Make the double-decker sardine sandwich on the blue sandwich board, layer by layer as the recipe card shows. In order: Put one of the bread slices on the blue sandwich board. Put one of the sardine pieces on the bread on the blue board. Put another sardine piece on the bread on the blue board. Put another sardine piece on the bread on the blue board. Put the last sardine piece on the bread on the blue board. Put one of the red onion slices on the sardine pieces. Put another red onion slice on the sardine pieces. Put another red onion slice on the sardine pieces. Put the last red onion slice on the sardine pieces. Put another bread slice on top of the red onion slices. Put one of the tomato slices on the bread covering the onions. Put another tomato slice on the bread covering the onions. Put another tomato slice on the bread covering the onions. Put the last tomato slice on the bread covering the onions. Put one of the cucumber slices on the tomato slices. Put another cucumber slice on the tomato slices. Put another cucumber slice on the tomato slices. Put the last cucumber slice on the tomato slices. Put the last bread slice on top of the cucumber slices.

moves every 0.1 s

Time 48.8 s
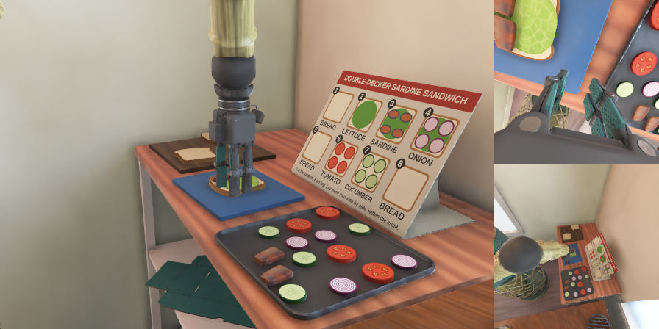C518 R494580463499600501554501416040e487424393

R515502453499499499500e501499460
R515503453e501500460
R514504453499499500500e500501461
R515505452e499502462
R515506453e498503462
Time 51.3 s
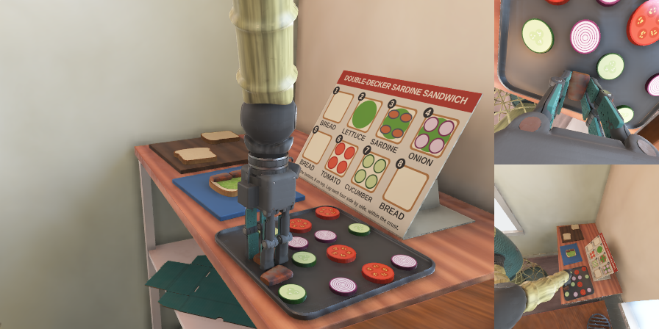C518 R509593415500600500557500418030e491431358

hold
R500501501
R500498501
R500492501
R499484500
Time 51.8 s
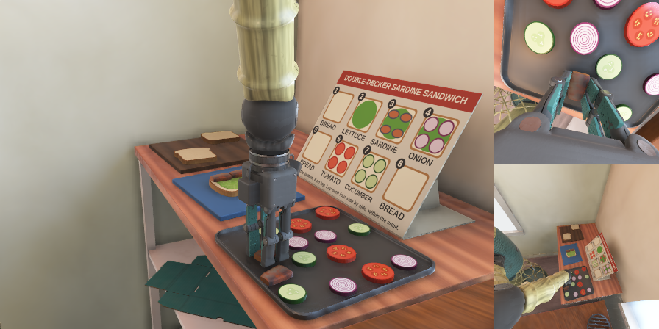C518 R509591416500600500557500418029e490430357

R497480508e492492491
R494479522500501500500e494492503
R491483536e498492520
R488487547e501494533
R487491553500501500500e503496542
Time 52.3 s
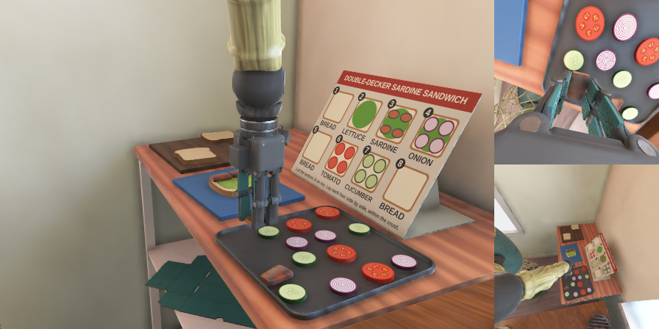C518 R505582433500600500556500417029e487426363

R486494554e504498544
R486496554500501501500
R487497554
R486499554501501500500e501503545
R486500554e500505544
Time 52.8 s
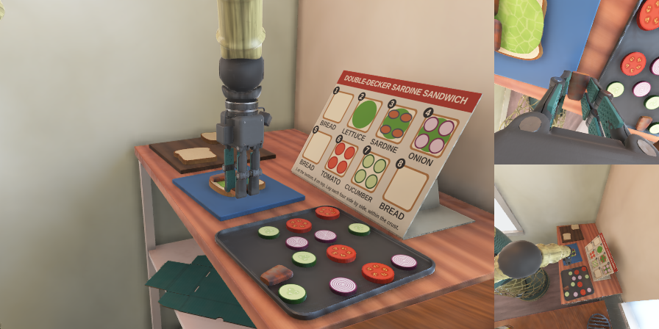C518 R497580462500600499554499416029e488425389

R487501552501501500500e500506543
R488503550e499508541
R490504543e499508535
R492503532501501500500
R495502520
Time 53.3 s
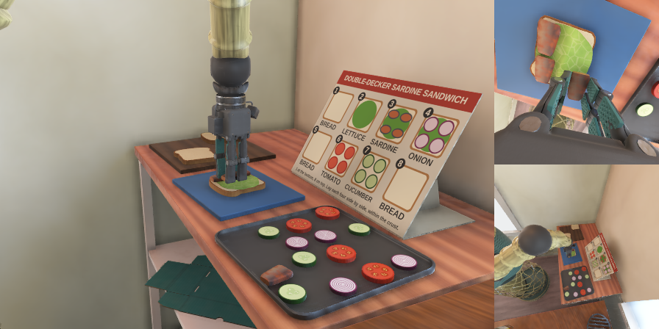C518 R492582484500600499553499416029e487429411

R498501510
R499501504
hold
R500500501
hold
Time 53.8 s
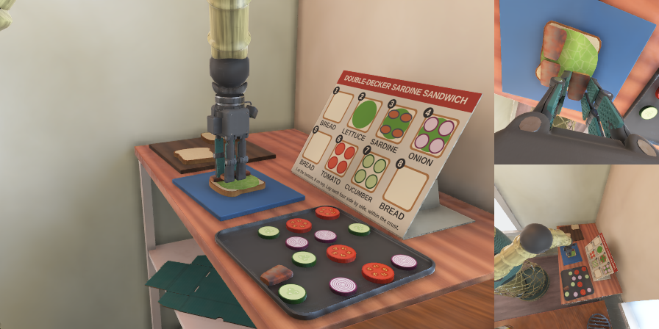C518 R491582487500600500553500415029e487429413

hold
hold
R499505500500504500500
R499511500500508500500
R500512500
R500509500
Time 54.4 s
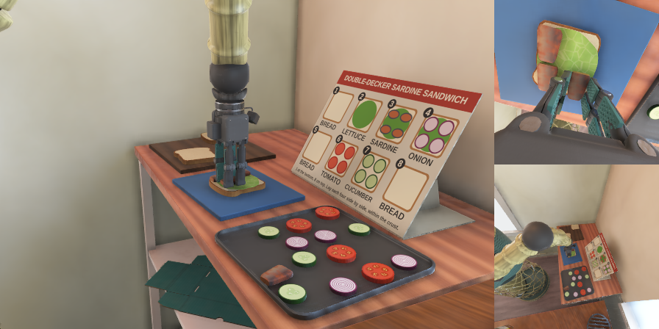C518 R491586487500600500547500412029e486430417

R500505500
R500502500500500500510
hold
hold
hold
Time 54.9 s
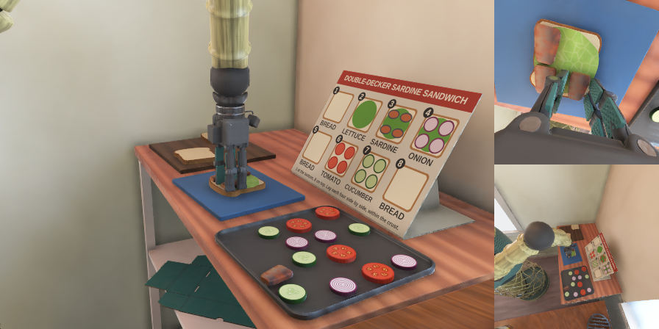C518 R491587487500600500547500412040e487431418

R499499500
R499494500
R500489499e501496489
R502485492500499500500
R506485482500498500500
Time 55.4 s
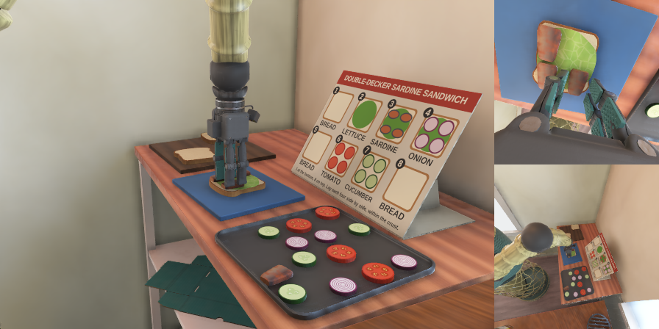C518 R491583485500600500548500412040e487429414

R511488468500497500500
R513493457500496500500e506495456
R515497453500495500500e507498453
R516499452500495500500e505499454
R515499453499496500500e503499455
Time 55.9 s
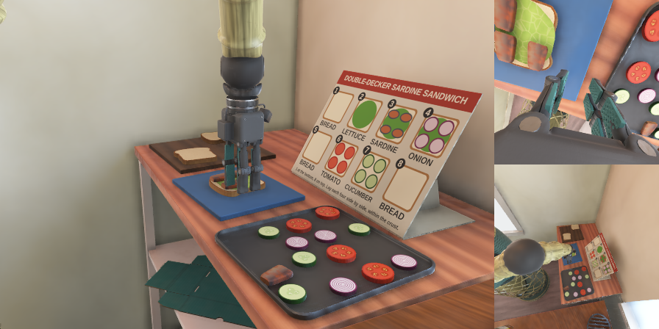C518 R499580463500600501554501416040e489426390

R514500453499496500500e502501456
R515501453499495500500e501502456
R516502453499495499500e500503456
R515504453499496499500
R515504453499496500500
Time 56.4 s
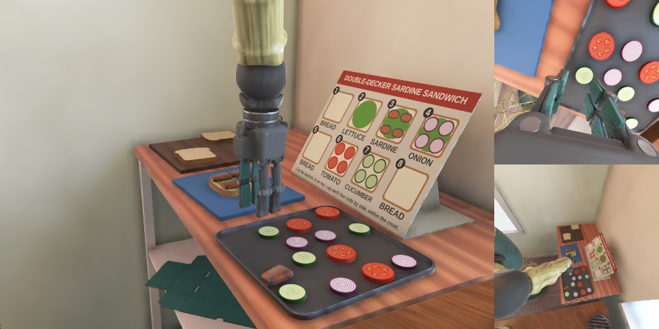C518 R507581437500600501561501421040e490428365

R515505453499495500500e497508456
R515506454499495500500e496509457
R515508456499496499500e495509463
R514509460499496499500e495508469
R510508469499495500500
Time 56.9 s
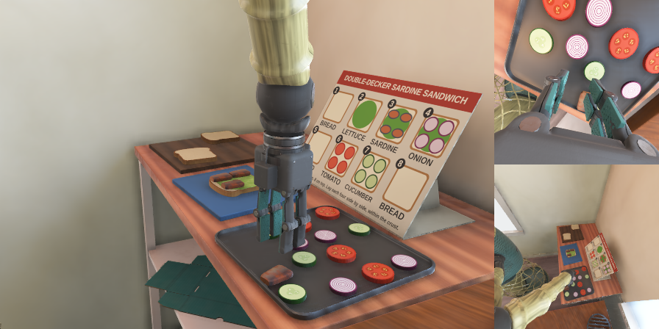C518 R515585413500600501568501427040e488434341

R507507478499495500500
R505505487499497499500
R503502494499498499500
hold
hold
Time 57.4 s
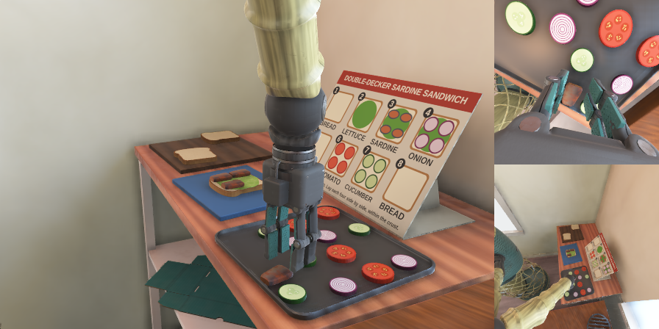C518 R517587406500600500572500431040e487436337

hold
hold
R499507502
R499514502e510508507
R500515502
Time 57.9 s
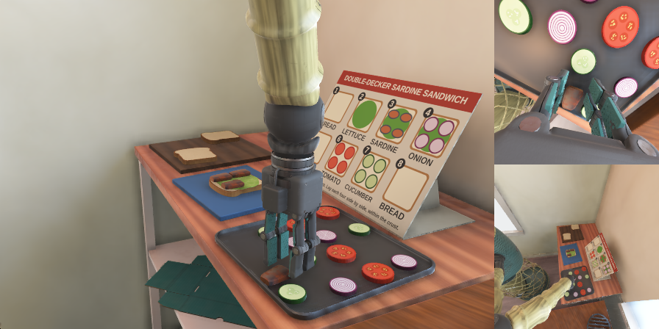C518 R517591406500600500572500431040e489437339

R500511501
R500506500
R499502500
R499502500500501500491
hold
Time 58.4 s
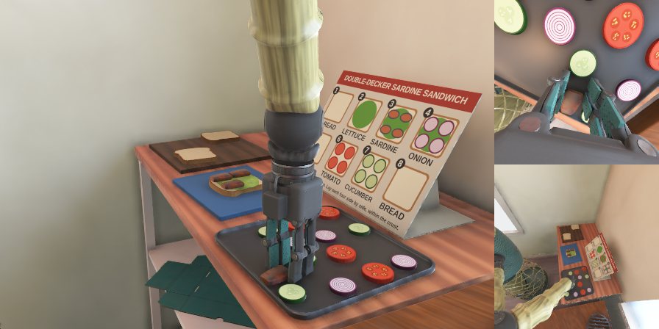C518 R518593406500600500572500430031e491438341

hold
hold
R499501500
R499498500
R499493500
R499485501500501500500
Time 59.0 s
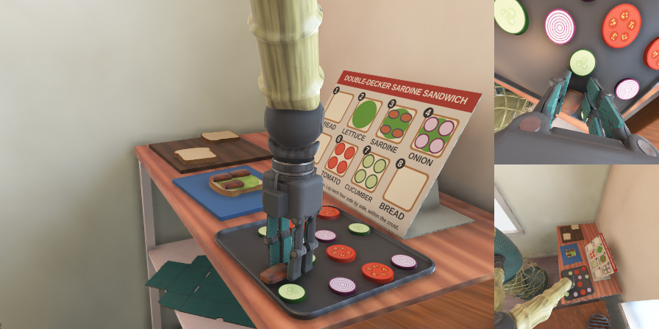C518 R517591406500600500571500430031e490437340

R499481508500502500500e492493494
R498480521500502500500
R497484534500503500500
R496487546500503500500e507494532
R495491552500503500500
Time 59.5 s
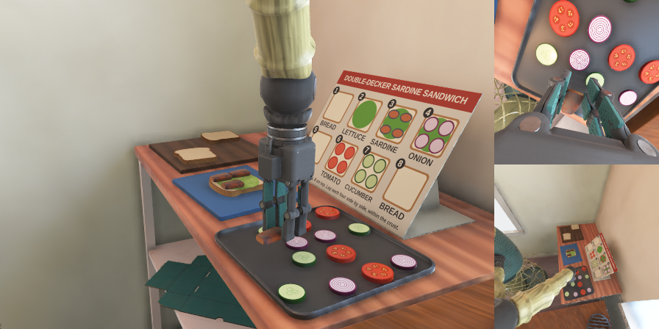C518 R516582423500600499568499426031e489433348

R495493552500503500500
R495495552501503501500e510499542
R495496552501503501500e509502540
R495498552501504500500e507502542
R495498552501504500500e505502544
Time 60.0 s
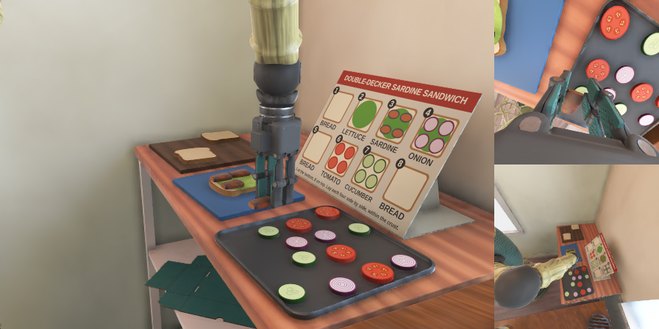C518 R514580449500600499563500423031e494432373

R496498553501503500500e504503544
R495499553501503500500e503505543
R495501552501503500500e502507543
R496501552501503500500e501508543
R496502551501503500500e500509541
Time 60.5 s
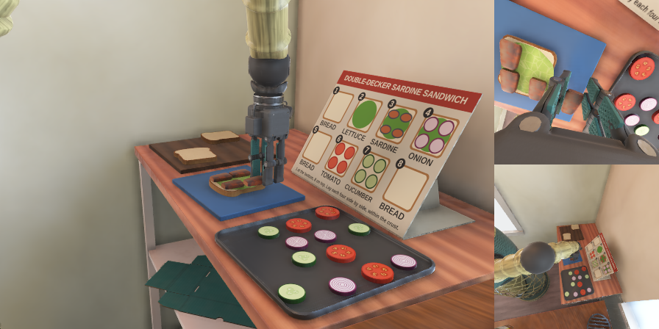C518 R511580481500600500558500419031e495434398

R496503548501503500500e499509539
R496503540500503500500e499509533
R497502530500503500500e499507525
R498502519501503500500e498505516
R500501510e499502508
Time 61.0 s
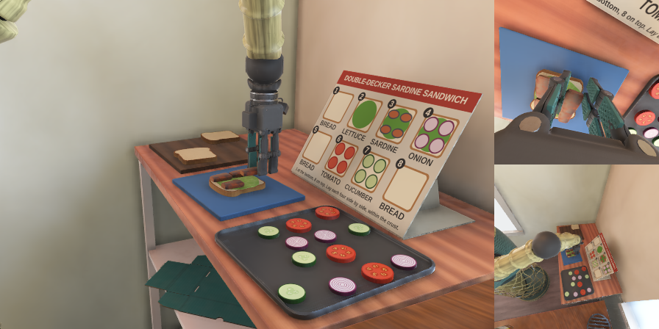C518 R510582498499600499554500416031e494439414

R500501504501501499500e500501503
hold
hold
R500499500
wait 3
R499506501500494500500
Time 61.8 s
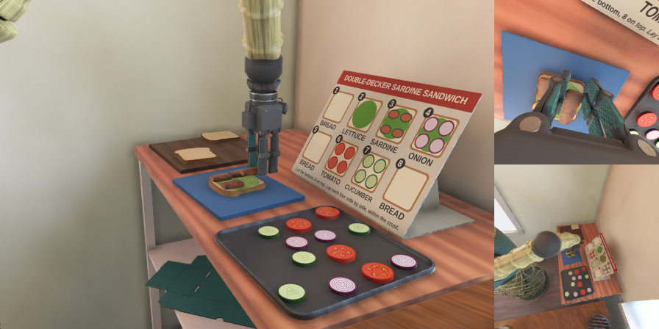C518 R510582498500600500553500415031e494439415

R498511502500489500500
R499511501
R500508501500498500500
R499505500
R499503500500500500509
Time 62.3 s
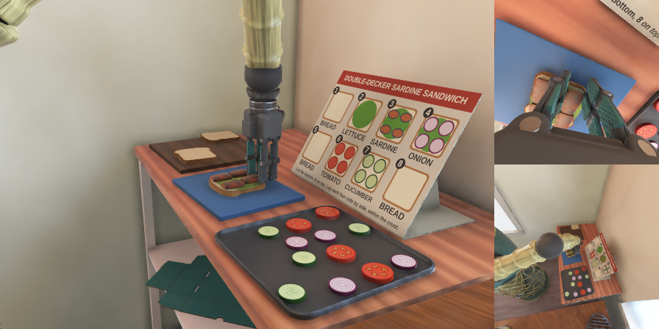C518 R509587499500600500561500421031e496442417

hold
hold
hold
R500498500
R500493500
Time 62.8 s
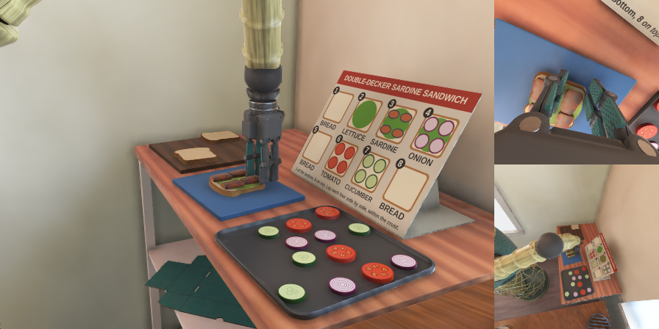C518 R509587499500600500561500421040e496442417

R500488498500499500500
R502485490500496500500
R505486479500493500500e504494472
R510489464500490500500e507496460
R513494453500488500508e508498452
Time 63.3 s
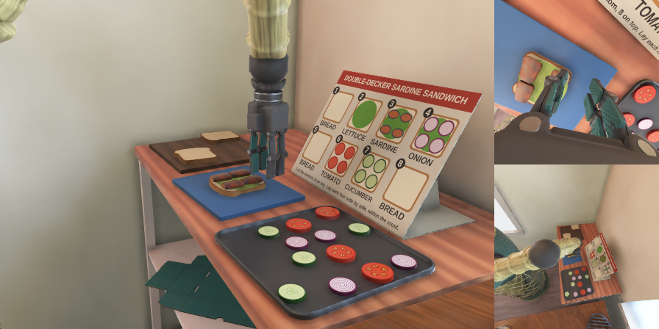C518 R513580487500600500571500429040e497439405

R514496449500487500500e508500448
R513498449499487500500e507502448
R513499449499487500500
R514500449499486500500
R514501449500486500500e502508447
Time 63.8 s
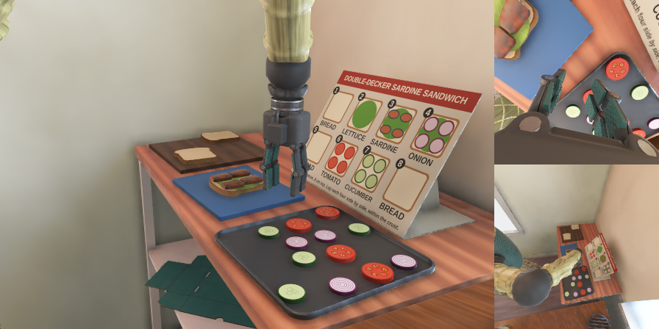C518 R520580459500600500587500450048e500440375

R514501449500487500500e500510445
R514502449499487500500e498511446
R514502449499487499500e495513448
R514503449499487499500e493514448
R513504449499486500500e491514449
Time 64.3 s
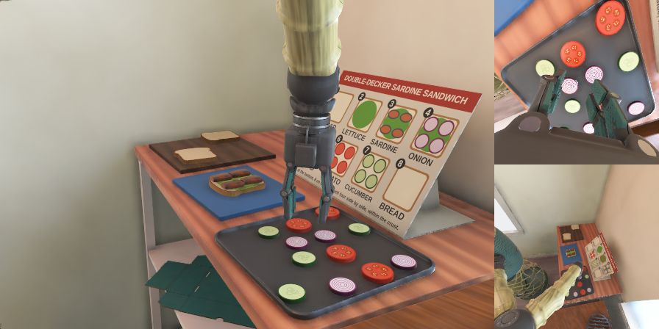C518 R528581430500600501596500473048e498447344

R514505449499486500500e490516451
R514507450499487500500e488517452
R513508453499487499500e487517458
R512508457499487499500e488515465
R510507466499487500500e490512472
